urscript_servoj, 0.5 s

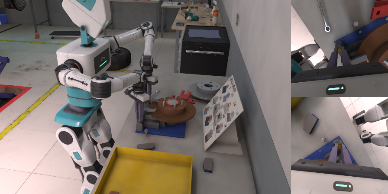R joints 98 33 -103 112 -87 80 -156, 399 -107 83, 0 0 -100, -81 59 0, 16. L joints 113 33 -120 118 -80 67 156, 377 129 83, 0 0 -100, 98 -22 0, 16. Torso joints 356. Base. Camera 797 -1351 909, -25 85 -47, 96 28 0
servoj([1.7112, 0.5706, -1.7951, 1.9553, -1.5162, 1.3875, -2.7184]) # right
rq_move(224) # right
servoj([1.9751, 0.5748, -2.0930, 2.0679, -1.3971, 1.1632, 2.7149]) # left
rq_move(224) # left
set_torso([0.356])
set_base([0.000, 0.000, 0.0000])

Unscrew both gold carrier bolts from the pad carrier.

servoj([1.7109, 0.5705, -1.7947, 1.9525, -1.5161, 1.3879, -2.7211]) # right
rq_move(204) # right
servoj([1.9743, 0.5749, -2.0920, 2.0674, -1.3965, 1.1644, 2.7103]) # left
rq_move(204) # left
set_base([0.000, 0.000, 0.0001])
